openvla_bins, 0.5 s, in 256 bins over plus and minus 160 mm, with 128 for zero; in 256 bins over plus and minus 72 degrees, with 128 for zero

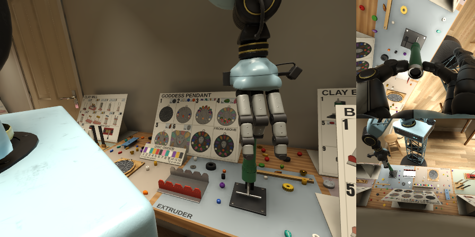R 180 35 416, 8 96 26, -13 27 -95, 25, tips 0 -26 158, 30 94 176, 0 23 161, -30 98 176. Camera 1141, -8 -96 -26

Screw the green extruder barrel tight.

127 127 128 127 111 123 57 128 122 128 128 128 128 128 134 128 128 128 128
